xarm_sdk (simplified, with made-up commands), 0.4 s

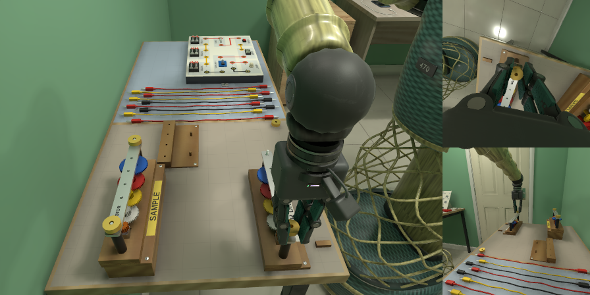R 659 331 114, 0 1 -100, 99 -13 0, 20. Camera 817 576 499, -14 -75 -65, -98 18 1
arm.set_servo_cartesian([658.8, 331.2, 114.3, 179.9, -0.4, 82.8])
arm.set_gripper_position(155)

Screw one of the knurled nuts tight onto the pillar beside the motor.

arm.set_servo_cartesian([659.1, 331.2, 110.4, 179.8, -0.4, 82.8])
arm.set_gripper_position(2)
